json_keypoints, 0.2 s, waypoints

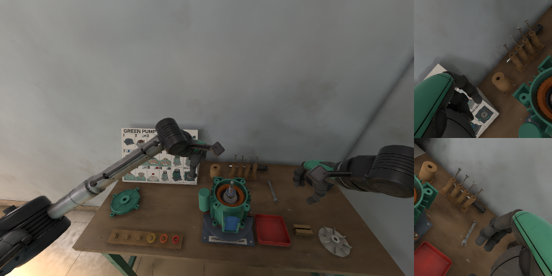R 400 -238 318, 1 -1 -100, 99 13 0, 39, tips 15 20 124, 24 74 126, 6 73 125, -10 40 66, -21 39 59. L 466 79 312, 1 -1 -100, -97 23 -2, 40, tips 15 -9 119, 15 -84 119, 6 -43 75, -10 -40 66, -22 -39 59. Base. Camera 98 10 691, 82 9 -57, 11 -99 0
{"right": {"points": [399.1, -236.7, 438.3, 370.6, -241.7, 318.2, 429.1, -233.9, 318.5], "thumb": [15.4, 19.6, 124.4], "index": [23.5, 73.8, 125.6], "middle": [6.2, 73.4, 125.0], "ring": [-9.6, 40.1, 66.1], "little": [-21.0, 39.1, 59.4]}, "left": {"points": [464.6, 79.6, 431.9, 437.0, 85.7, 311.4, 495.6, 71.9, 312.4], "thumb": [15.5, -8.5, 118.7], "index": [15.2, -84.0, 119.5], "middle": [6.5, -43.5, 74.6], "ring": [-10.3, -40.1, 66.1], "little": [-21.8, -39.3, 59.5]}, "base": [0.0, 0.0, 0.000]}

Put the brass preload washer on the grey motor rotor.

{"right": {"points": [399.2, -236.6, 438.5, 370.4, -241.5, 318.3, 429.4, -234.1, 318.6], "thumb": [15.3, 19.9, 123.8], "index": [24.5, 74.6, 125.7], "ring": [-9.6, 40.0, 65.4], "little": [-20.8, 39.1, 59.4]}, "left": {"points": [440.5, 155.4, 383.3, 418.6, 162.7, 263.0, 465.5, 146.1, 263.7], "thumb": [15.1, -16.5, 108.2], "index": [15.5, -77.8, 109.4], "middle": [6.5, -43.5, 74.5], "ring": [-10.3, -40.6, 65.4], "little": [-20.8, -39.3, 59.0]}, "base": [0.1, -0.5, 0.001]}
